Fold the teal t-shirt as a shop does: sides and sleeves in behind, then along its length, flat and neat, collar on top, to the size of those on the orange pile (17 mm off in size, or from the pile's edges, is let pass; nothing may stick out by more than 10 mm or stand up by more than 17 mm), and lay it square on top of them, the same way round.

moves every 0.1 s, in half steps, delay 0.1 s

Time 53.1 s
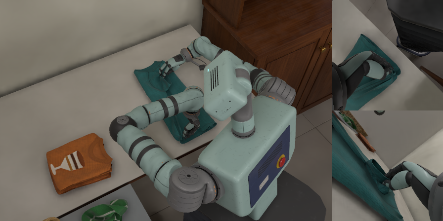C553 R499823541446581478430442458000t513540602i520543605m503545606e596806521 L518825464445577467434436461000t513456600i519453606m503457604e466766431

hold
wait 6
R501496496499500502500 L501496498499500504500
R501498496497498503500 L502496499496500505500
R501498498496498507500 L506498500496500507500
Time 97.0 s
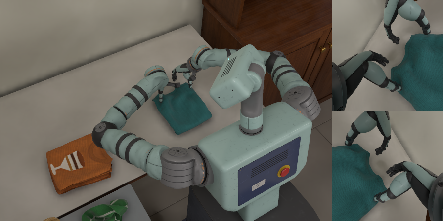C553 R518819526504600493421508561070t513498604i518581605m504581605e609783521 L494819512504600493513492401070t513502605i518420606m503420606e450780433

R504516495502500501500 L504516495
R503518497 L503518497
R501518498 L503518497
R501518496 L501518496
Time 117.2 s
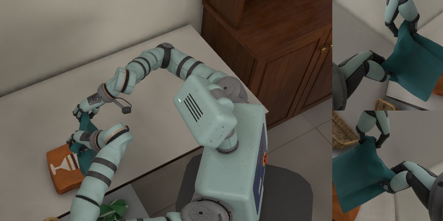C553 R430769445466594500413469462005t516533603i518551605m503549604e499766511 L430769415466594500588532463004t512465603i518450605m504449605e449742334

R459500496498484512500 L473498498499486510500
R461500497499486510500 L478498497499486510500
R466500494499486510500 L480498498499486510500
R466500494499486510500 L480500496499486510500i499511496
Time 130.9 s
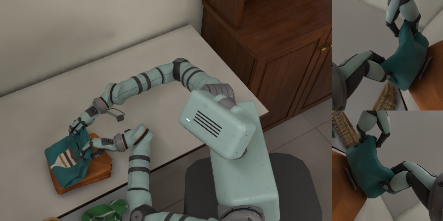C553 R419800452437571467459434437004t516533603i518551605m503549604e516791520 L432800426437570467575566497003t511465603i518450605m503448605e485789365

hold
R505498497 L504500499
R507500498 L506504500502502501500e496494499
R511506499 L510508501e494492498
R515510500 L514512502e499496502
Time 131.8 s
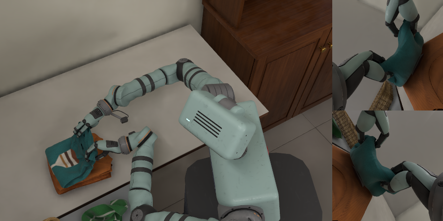C553 R422806453437570467459434437004t516533603i518551605m503549604e520793521 L436806427437571468575566497003t511465603i518450605m503448605e485790365

R513516500 L513518500e503500505
R510516501 L510516501e503498505
R510516501 L510516501e500496506
R511518499 L510518501e500498506
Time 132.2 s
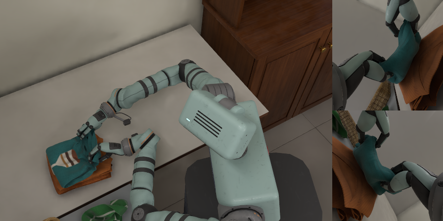C553 R425811454437570467459434437004t516533603i518551605m503549604e523794521 L438811428437571468575566497003t511465603i518450605m503448605e486790366

R509518498 L508518500e500498506
R506518500 L508518500e500496506
R506516500 L506518500e500496506
R506514500 L506514500e500494506
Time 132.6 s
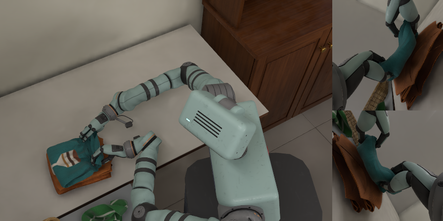C553 R426815454437570467460434437004t516533603i518551605m503549604e525797520 L439815428437571468575566497004t511465603i518450605m503449605e486790367

R504510499 L504510499
R503506497 L502506499
L501504498
R501502498
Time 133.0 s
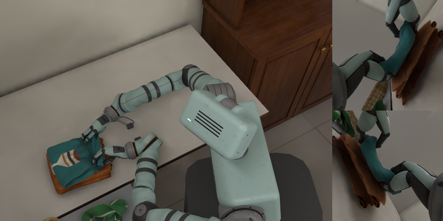C553 R427817454437570467460434437004t516533603i518552605m503549604e526799519 L440817429437571468575566497004t512465603i518449605m503449605e486790368

Ri499486495 L501502498
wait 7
R499498498 L499500498
R499496498 L499498496
R497494495t498510496i500489496m500498499 L497496495t502491496i499509497m500504498
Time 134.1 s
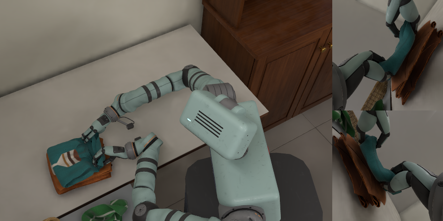C553 R426817454437570467460434437004t516533603i518552605m503549604e526799519 L440817429437571468575566497004t512465603i518449605m503449605e486790368

R497490495t497500500i500496499m500502501 L497494495t501501500i499503499m500501499e494486500
R497488495t497492501i500502500m500506501e488486505 L497492495t501510501i500497500m500496500e493486502
R497488495m500504501 L497490495m500498500e494490500
R499488496t498489501i500506500m500507501 L497488495t500512501i500493500m500494500e494490500
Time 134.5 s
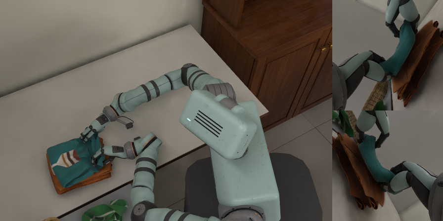C553 R425815454437571467459434437014t514527604i518553605m503553605e524796520 L439815428437571468575566497014t513473604i518447605m503447605e485788367

R501488496t499494501i500503500m500502501 L501488498t500507501m500497501e495488503
R504490499t499495500i500504500m500504500 L506490500i500494500m500496500e498492506
R510490501501500498500t500499500i500501500m500502500 L510492501t500502500i500497500
R516492503t500499500i500502500m500503500 L515492505i500499501
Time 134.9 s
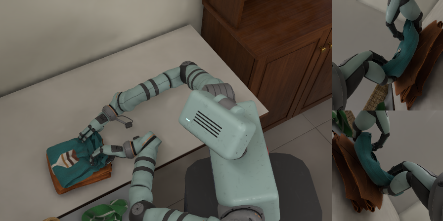C553 R426814454437571467459434437024t512521605i518557605m503557606e525794521 L439814428437571468575566497025t513480605i518441605m503443605e484787367

R521492506t500499500 L520492508501500498500m500498500e505498512
R526492510502500499500 L526494510e506500514
R528492511t500499500i500501500m500501500 L530494511501500498500t500501500
R530492511501500498500t500499500i500501500 L531494514i500500499
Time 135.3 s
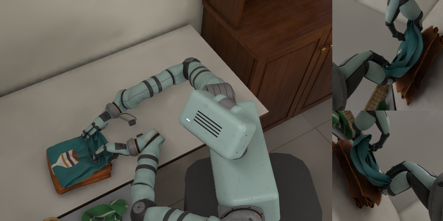C553 R430813457438572468458436436027t512520605i518559605m503559606e529791524 L444813430438572468576565497027t513480604i518441606m503441605e486788369

R531492514501500496500t500499500i500501500m500501500 L531492514502500499500t500501500i500499499m500499500
R532494512 L531494514503500497500
R530494511501500498500t500499500i500501500 L529494513t500501500i500499500
R526494510501500498500 L526494510
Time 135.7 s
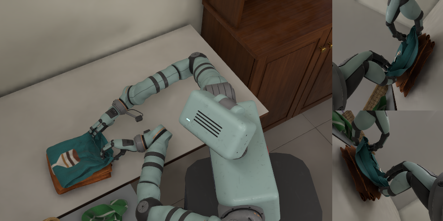C553 R438812460440573468457437436029t512519605i518560606m503560606e535788527 L451812434440574469578563498029t512481604i518440605m503440605e490792373

R523494507502500499500 L522494509501500498500
R515496505 L517496505
R510496503501500498500t500499500m500501500 L512496502t500501500i500499500
R506490502500500494500 L507492498505502497500
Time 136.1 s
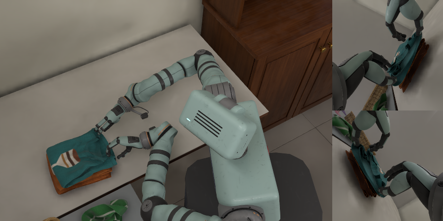C553 R441812462441574469456438435029t512518605i518561606m503560606e539787528 L455812436440574469578562498030t512482604i518440605m503440605e493794374

R503482503498498487500t500498500i500501500m500502500 L506484495512508493500t500501500m500499500e482488484
R501474504498496480500 L509476492520514489500t500501500i500499500e464472468
R500468506497496474500i500502500 L510468488525518487500t500502500i500498500m500498500e452456458
R498464508497496470500t501499500 L508464486524522484500e448446451
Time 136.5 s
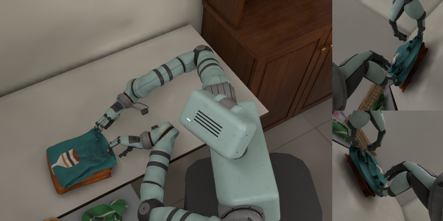C553 R441808464453582466449444435032t512517605i518562606m503562606e535777530 L456808435444582486583556499032t512483604i518438605m503438605e486789368

R497462510498496470500t501498500i500502500m500501500 L507462485522524482500m500498500e453446448
R497462510501498475500 L505464485516522482500e462452451
R498464508504500480500m501502500 L502466486510520482500t500502500i500499500
R494464507508500481500t500499500 L498464485503522482500
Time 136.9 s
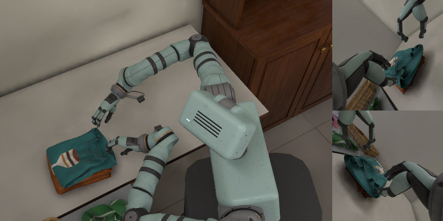C553 R441801466469589466441454434035t513515605i518563606m503563606e530765532 L457802433453588504588547491035t512484604i518437605m503437605e477779357

R488462507512500483500t500499500i500501500 L494462479498524480500i500499500m500499500
R484462506513502485500 L490462476496526480500
R482462505517504486500t500499500i500501500 L489462476494528479500t501501500i500499500m500499500
R479462506516504488500 L487462475491526481500
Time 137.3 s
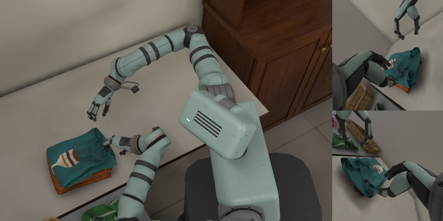C553 R438794467480594474435467431037t513515605i518564606m504564606e523753530 L455794430469594510591533473037t512486604i518436605m503436605e473770345

R482462505516504488500t500499500i500501500m500501500 L486462477493524481500i500499500m500499500
R482466503516504490500 L485466479494522484500
R485472502515502492500 L489472482494518486500
R489480501510502495500 L492480485495514490500
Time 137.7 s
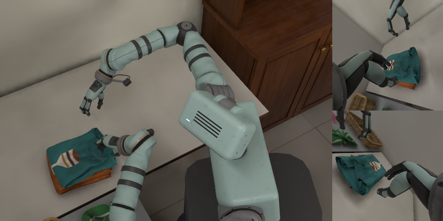C553 R433787469488598486431482430039t513514605i518565606m504565606e516751528 L452787425483598509588519456039t513486604i518435605m503435605e472765338

R494486500505502497500 L497486491497508495500
L499492496499504498500
R502494499502500501500
hold
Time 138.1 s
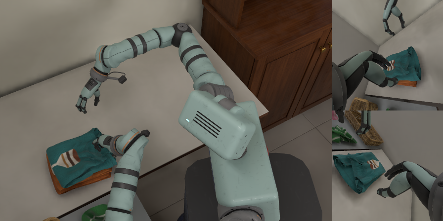C553 R432785470490599490430486430039t513514605i518565606m504565606e514751527 L451785423488599507586514450039t513486604i518435605m503435605e472764336

hold
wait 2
L501498496
hold
R503498497
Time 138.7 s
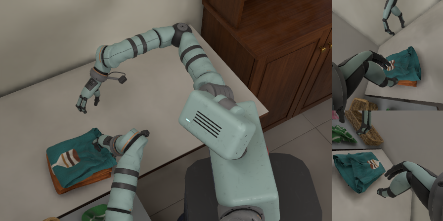C553 R432785470490599490430486430039t513514605i518565606m504565606e514751527 L451785423488599507586514450039t513486604i518435605m503435605e472764336

hold
hold
hold
R506498500499500502500 L506500502499498502500
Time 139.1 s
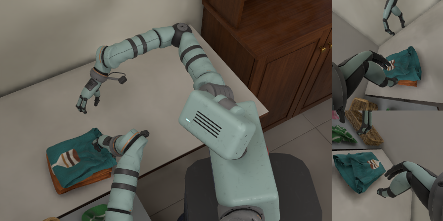C553 R432786469490599490430486430039t513514605i518565606m504565606e514752527 L451786423488599507586514451039t513486604i518435605m503435605e472764336

R511502499499498504500t500501500i500499500m500499500 L509504505501498502500t500498500i500502500m500502500
R516508501498498508500t500506499i500496499m500497499 L514508510505498506500t500495500
R520514502497498510500t500503500i500497500 L519512514505496510500t500498500
R525518501496498513500t500503500 L526518518505494512500t500498500i500501500
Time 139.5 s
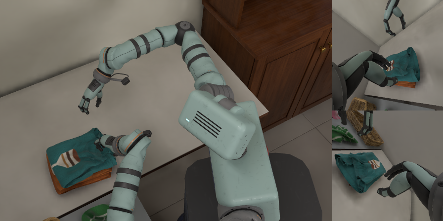C553 R434788470485598488432481430033t513517604i518562605m504563605e519749529 L453788426483598509586519453034t513483604i518437605m503437605e472766338

R529522502495496515500t500507499i499495499m500497499 L527522523505494512500t500493499i500505500m500503500
R530526503495496517500t500503500i500496500m500496500 L528526525507494512500t500496500m500505500
R531528501495496517500t500503500i500495500 L528528525508492515500t500496500i500504500e506522529
R531530501495496517500t500502501m500496501 L527530523508492515500t500498500i500504500m500505500
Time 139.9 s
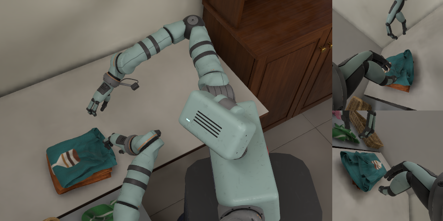C553 R440795470472595484438469428024t513521604i518557605m504559605e527742530 L459795432471595513586531459025t513479604i518442605m503441605e473771344

R530532503492498519500t500503500i500496500m500496500e532538512 L527530523508492515500t499500500i500501500m500501500
R528534504493498517500t500504500i500496500m500495500 L525530520508492515500t500493499i500505499m500502499
R525530506495498517500t500504500i500495500m499495500 L521530519506492514500t500497500i500504500m500504500
R520526502495498515500t500504500m499495500 L517526513504492514500t500497500
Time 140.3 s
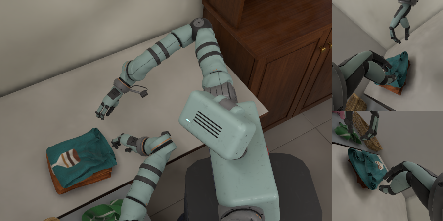C553 R445802471460589479444457429015t513525604i518552605m503553605e535753532 L463802437460590516584543467016t513475604i518446605m503445605e476778351

R515526498496498513500t500503499m500499499 L513524506504492514500t500498501i500503501m500504501
R509526497494500513500t500509497i500494498m500497499 L506526500505492512500i500504500m500505500e509518511
R503526497495500511500t500503500i500497500m500497500 L503526497505492512500t500497500i500505500m500505500e508516509
R501526498497500511500t500502500i500498500m500499500 L501526496503492511500i500502499m500501499e510520507
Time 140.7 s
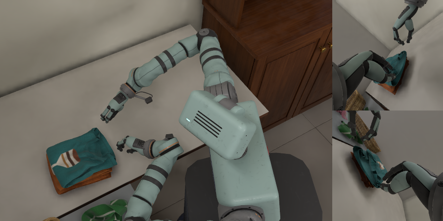C553 R446808471452584475448450431005t513531603i518548604m503550605e540767533 L464807438452586516582551473010t513473605i518450605m503450605e478784354

R501528496495500511500t500496502i500501501m500500501 L501528498503490511500t500492498i500505499m501502499e512522510
R501528496495500511500t500498500 L501528498503490511500t500498500i500501500m501500500
R501528498495500511500t500504499i500497499m500498500 L501528496503490511500t500496499i500503500m500502500
R499526498495500511500t500502500i500498500m500498500 L499526496503490509500t500501501i500500501
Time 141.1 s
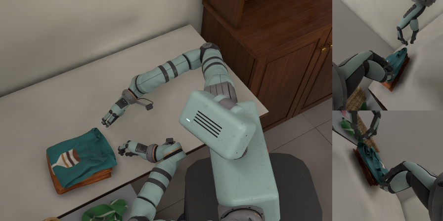C553 R445815470445579472452443433007t513530604i518548605m503550605e545784529 L464814437444582514579558480004t513468604i518453605m504451605e482789356

R499524498495500509500t500503501i500496500m500495500 L499524496503492509500t500498500i500504500m500504500
R501520498496500507500m500495500 L499522496502494509500i500504500m500504500
R501516498496500507500t500503500i500495500m500495500 L501516498502494509500t500496501i500505500m500504501
R501510496t500505500m500496500 L502510499m500504500
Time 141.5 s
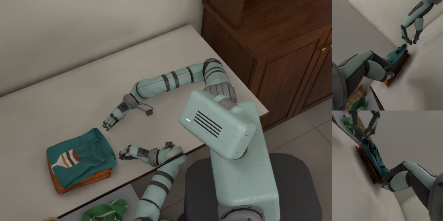C553 R445820470441574469456438435000t513533605i518544605m503544605e548798522 L463819437438577512576564485000t513467604i518456606m504455605e484794357

R501506498499500504500t500506498i500497499m500498499 L501506498501496502500t500496500
Rt501512496i499492497m500496498 Lt500494498i499505498m500503499
Rt501513495i499491497m500496498 Lt501491497i499506498m500503499
Rt500503499i499497499m500499500 Lt500496499i500504499m500502500
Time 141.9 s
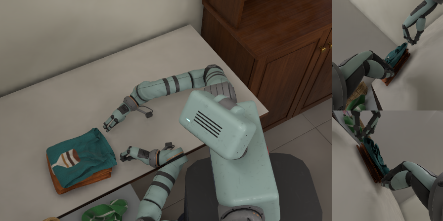C553 R444821470439573468457437435000t512537604i518543606m503541604e549800521 L463820437437576511575564487000t512464605i518457606m503459605e485795358

Lt501496499m500501500
Rt501503499i499497499 Lt500497499i500503499
Rt501504499 Lt500497499i499501500
Ri501499500
hold
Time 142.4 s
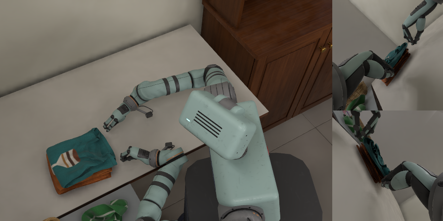C553 R444821470439573468457437435000t512535604i519542606m503542605e549800521 L463820437437577511575564487000t513465605i518457606m503459605e485795358

Lt501496499i500503499
hold
Rt500503499
hold
hold
Ri499498499
hold
Rt501504499m500499500
Ri500497499
hold
hold
hold
Ri499497499
Rt500503499
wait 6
R501496496 L501498496
R499494496 L499496496
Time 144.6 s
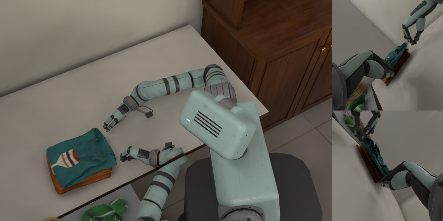C553 R444821470439573468457437435000t512536604i518543606m503541605e549800521 L463820437437577511575564487000t513465605i518457606m503459605e485795358

R495492494 L495494494e492486498
R493492494 L493492494
R493492494 L493492494
R492490493 L492492493
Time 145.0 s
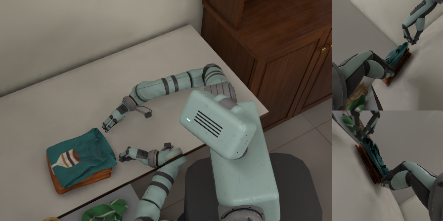C553 R443820469439573468457437435000t512536604i518543606m503541605e547800521 L461820436437577511575564487000t513465605i518457606m503459605e484793357

R492490493 L492492493
R492490493 L492492493
R492492493 L492492493
R493494494 L493494494
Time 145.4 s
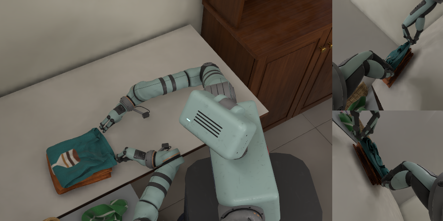C553 R441819468439573468457437435000t512536604i518543606m503541605e544799522 L459819435437577511575564487000t513465605i518457606m503459605e483792355

R493494494 L493496494t501491497i499508497m500502499
R493494494 L493494494t502484494i498513495m500505498
R493494494t501510496i499493497m501497498 L493494494t502480491i498516493m501506497
R493494494t503518493i498487495m501495497 L493496494m501506497
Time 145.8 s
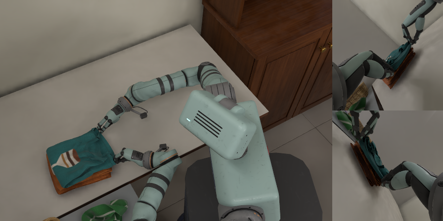C553 R439818467439573468457437435000t512536604i518543606m503541605e542798522 L457818434437577511575564487000t511464605i516458605m503460605e482791354

R492494493t503519492i498487494m501494497 L493496494
R492494493 L492496493
R493496494 L493494494
R495496494 L493494494
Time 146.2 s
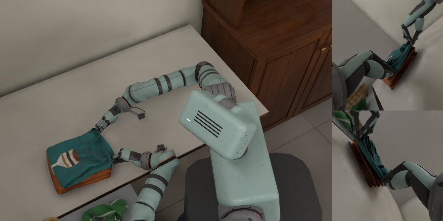C553 R437818466439573468457437435000t512539603i520541605m504541605e539798522 L455818433437577511575564487000t511463604i517460605m504460605e481789353

R495494494 L495496494
R495494494 L495496494e494488498
R495496494 L495496494
R497496497 L497496497
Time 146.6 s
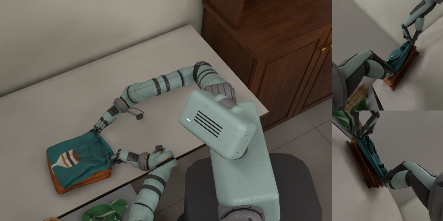C553 R435818465439573468457437435000t512540603i520540605m504541605e537798522 L453818432437576511575564487000t511463604i517460605m504460605e480788352

R499496498 L499496498
hold
R501496496
hold
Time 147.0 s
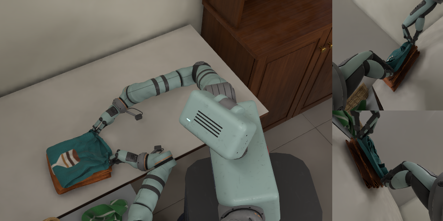C553 R434818465439573468457437435000t512540603i520540605m504541605e537797522 L453818432437577511575564487000t511463604i517460605m504460605e480788352

L501498498
hold
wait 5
R506496500 L506496500
R510494503 L510494503
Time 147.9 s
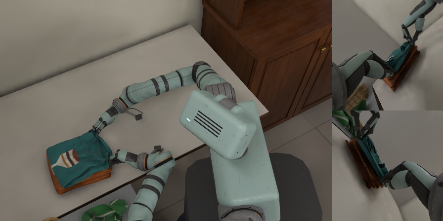C553 R435818465439573468457437435000t512540603i520540605m504541605e537797522 L453818432437577511575564487000t511463604i517460605m504460605e480788352

R515492505 L515494505
R519492508 L517492505
R515490507 L515490507
R511490505t502512494i497491496m500495497e504488507 L513490506t503485493i499511495m500504497
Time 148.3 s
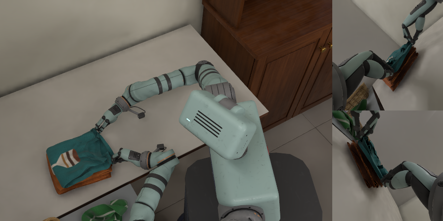C553 R438817466439573468457437435000t512540603i520540605m504541605e540797523 L456816433437577511575564487000t511463604i517460605m504460605e481789353

R505486504501500496500t502514494e494476513 L506488500499502498500t504483493i499512494m500505497
R499482502502500494500t502514493i496490495e485466516 L501482496497504495500t504482492
R496474501503502490500t502509496i497493497m500498498e474444524 L500476494498504493500t503488495i500509496m500502498
R494470500507502485500t501502499i499498499m500500499 L498470491497506489500t502496499i500502499m500499500e483470487
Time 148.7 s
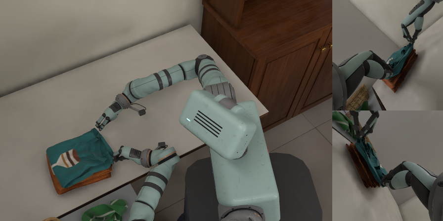C553 R438814468443576470454440435000t511539603i517542605m504541605e538788527 L456813433440579512577561484000t511463604i517459605m503460605e480788353

R492464500508502481500t501490501i502509501m499508501 L497464489494508484500t502508500i501491500m500491500
R490460499507502477500t500493501i500504500m499504501 L496462486493510481500t502503500i501497500m500496500
R488456498507502475500t500489501i500508500m499509501 L494460486494512479500t501508500i501493500m500492500
R488456498510502474500t500496500i500502500m500503500 L496456486494512477500t500503500i500497500m500497500e481452473
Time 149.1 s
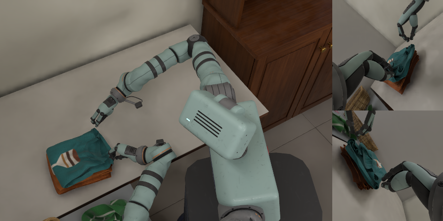C553 R435806468456586475444452433004t512531604i518548606m503548606e528764531 L455806431452587512584549476002t513468604i518453605m503453605e476780347

R487456500510502474500t501493500i500507500m500507500 L496456486494512477500t500508500i500492500m500492500e482452476
R489456501510502474500t501498500i500502500m500502500 L496458486494512479500t500503500i500497500m500497500e487458475
R489458501509502476500t501493501i499507500m500506500 L496460486494512479500t500507500i500493500m500493500
R490460499509502478500t500498501i499502500m501502500 L495462488494510479500t500503500i500497500m500498500
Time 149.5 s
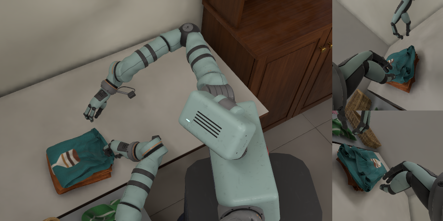C553 R432797469476596483434471431017t513525605i518554606m503554606e521753530 L454797428471595511588531465017t512475604i518446605m503446605e473770342

R492466498506502479500t500493500i499507500m501507500 L497468489494508484500t500508500i500493500m500493500
R492472500505502483500t500499500i500501500m500501500 L498472491496508486500t500503500i500498500m500498500
R496478499505500489500t500494500i500505500m500506500 L500480494497506491500t500507500i500493500m500493500
R499486498504500493500t500494500i500506500m500506500 L500486494498504493500
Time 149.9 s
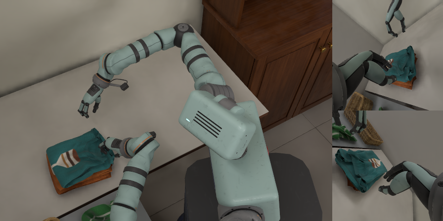C553 R431792469487598487431482430026t512520605i518559606m503559606e516753528 L454792426480598509589522459029t512481604i518440605m503440605e472765339

R501490498 L501490496
hold
hold
hold
R503500497498498501500 L501500498501498502500
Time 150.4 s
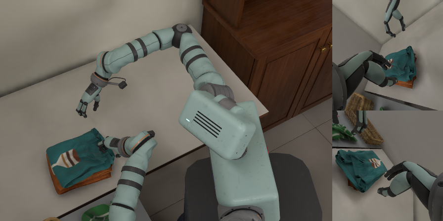C553 R431791469488598488430483430035t512516605i518563606m504563606e515753528 L454792426481598509589521459034t512484604i518437605m503437605e472765339

R501504496494496505500 L499502498502498507500
R501506496491492508500 L498506499503496511500
R500510492487488509500 L496510499506496514500
R499514489483486509500 L496512499507496517500
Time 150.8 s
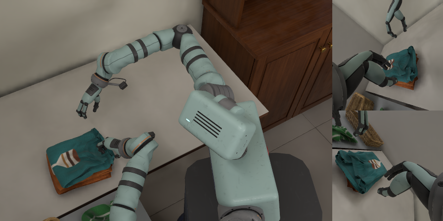C553 R431793468485597482435476428035t512516605i518563606m504563606e516756528 L453793426475596510588527461034t512484604i518437605m503437605e472767339

R499518489482484511500 L494516498507494519500
R500520487479482515500 L492518500508492523500
R498522487476480516500 L489520501509490526500
R498522487476480516500 L491520502509492526500
